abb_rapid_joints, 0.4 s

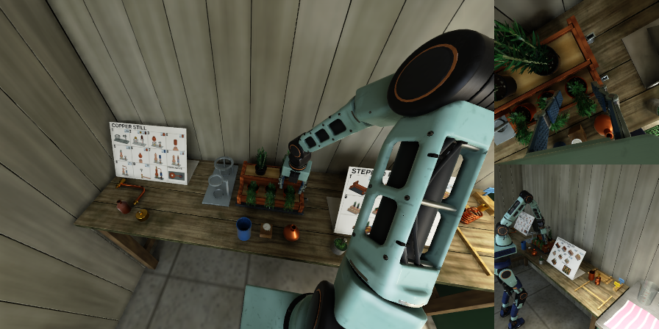R joints 19 34 30 117 -45 28 57, 509 28 135, 19 -4 -98, -23 -97 0, 70. Torso joints 420. Base. Camera 1 147 759, 70 11 -71, 15 -99 0
MoveAbsJ [19.4,34.1,29.8,117.4,-45.2,28.2,57.3], vmax, fine, tool0;
g_MoveTo 70.0;
Set_torso [420.4];
Set_base [0.0,0.0,0.0];

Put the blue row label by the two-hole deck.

MoveAbsJ [35.0,24.8,38.9,122.8,-37.4,30.1,42.7], vmax, fine, tool0;
Set_base [0.1,-0.2,0.0];
